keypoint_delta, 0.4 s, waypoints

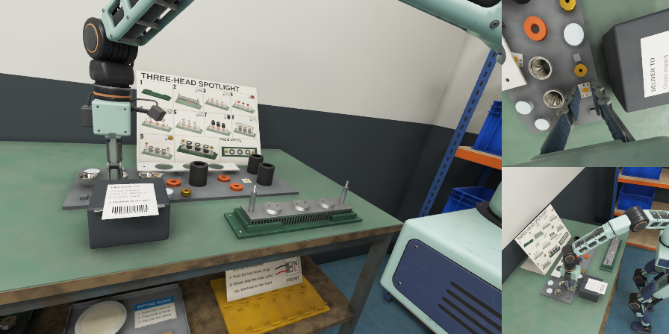R -254 256 488, 0 100 1, 41 1 -91, 23. Base. Camera 291, 5 33 94, 99 -15 0

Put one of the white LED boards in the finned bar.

R500480500502500494498500505 B500500500
